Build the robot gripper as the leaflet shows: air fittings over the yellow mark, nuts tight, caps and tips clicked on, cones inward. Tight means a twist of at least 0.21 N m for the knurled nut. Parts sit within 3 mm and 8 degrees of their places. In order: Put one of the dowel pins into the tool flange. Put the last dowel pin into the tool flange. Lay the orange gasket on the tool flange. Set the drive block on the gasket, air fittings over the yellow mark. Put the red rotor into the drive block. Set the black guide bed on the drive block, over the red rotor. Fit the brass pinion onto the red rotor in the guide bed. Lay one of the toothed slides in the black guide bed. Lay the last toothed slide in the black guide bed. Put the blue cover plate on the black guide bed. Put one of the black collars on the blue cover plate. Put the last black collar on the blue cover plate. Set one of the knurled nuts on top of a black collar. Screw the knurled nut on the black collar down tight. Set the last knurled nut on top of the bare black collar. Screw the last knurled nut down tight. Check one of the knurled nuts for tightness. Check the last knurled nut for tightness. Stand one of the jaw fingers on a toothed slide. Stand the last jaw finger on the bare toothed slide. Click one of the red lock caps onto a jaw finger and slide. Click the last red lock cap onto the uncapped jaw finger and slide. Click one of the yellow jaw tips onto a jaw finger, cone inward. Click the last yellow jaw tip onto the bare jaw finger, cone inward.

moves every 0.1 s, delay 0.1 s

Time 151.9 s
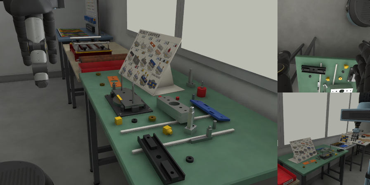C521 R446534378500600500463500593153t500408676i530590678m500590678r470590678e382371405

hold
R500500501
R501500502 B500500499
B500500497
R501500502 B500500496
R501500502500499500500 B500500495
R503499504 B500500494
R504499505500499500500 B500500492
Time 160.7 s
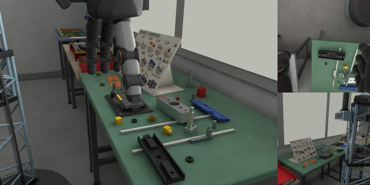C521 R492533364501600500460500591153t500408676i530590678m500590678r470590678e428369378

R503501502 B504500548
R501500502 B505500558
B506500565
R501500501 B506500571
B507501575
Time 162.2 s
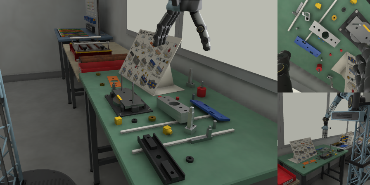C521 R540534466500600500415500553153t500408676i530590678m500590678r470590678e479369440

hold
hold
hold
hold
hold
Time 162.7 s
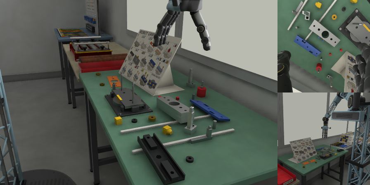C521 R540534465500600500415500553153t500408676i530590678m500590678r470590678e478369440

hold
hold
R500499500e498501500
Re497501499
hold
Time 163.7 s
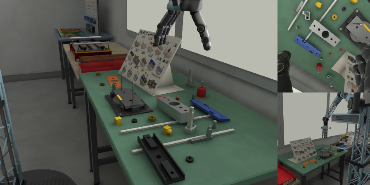C521 R540533465501600500415501553153t500408676i530590678m500590678r470590678e476371439

Re494504499
Re494505499
Re494505498
Re493506498
Re492506498
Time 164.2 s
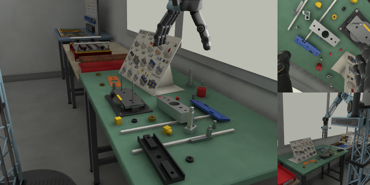C521 R540533466501600500415501553153t500408676i530590678m500590678r470590678e473373439

Re492507498
R500499500e491507498
Re491508498
Re491508498
Re491508498
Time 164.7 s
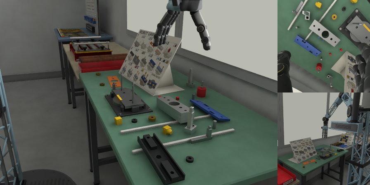C521 R540533465501600500415501553153t500408676i530590678m500590678r470590678e469376438

Re491509499
Re490509499
Re490510499
Re490510499
Re490510499
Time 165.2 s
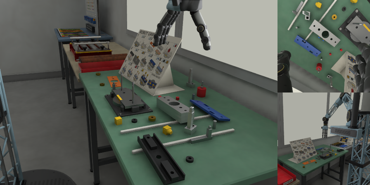C521 R540533465501600500415501553153t500408676i530590678m500590678r470590678e463381437

Re490510499
Re490510499
Re491511500
Re491511500
Re491511500
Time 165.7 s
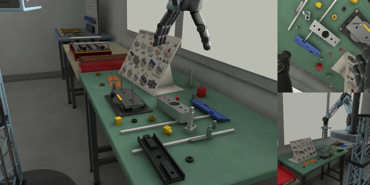C521 R540533465501600500415501553153t500408676i530590678m500590678r470590678e458387437

Re491511500
R500500500e491511500
Re491511501
Re491512501
Re491512501
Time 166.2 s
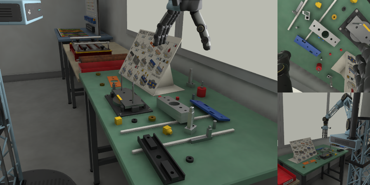C521 R540533465501600500415501553153t500408676i530590678m500590678r470590678e454391438

Re491512501
Re491512501
Re491513501
Re491513501
Re491513502
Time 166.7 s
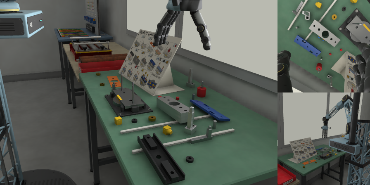C521 R540533465501600500415501553153t500408676i530590678m500590678r470590678e448398438

Re491513502
R499501500e492514502
Re492513501
Re493512501
Re495510502
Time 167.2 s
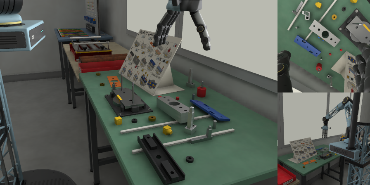C521 R540533465501600500415501553153t500408676i530590678m500590678r470590678e443405439

Re496509502
Re496509501
R500501500e496508501
Re497507501
Re498506501
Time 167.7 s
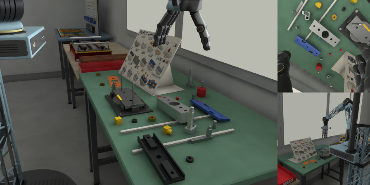C521 R540534465501600500415501553153t500408676i530590678m500590678r470590678e441408440

hold
Re498504501
hold
hold
hold
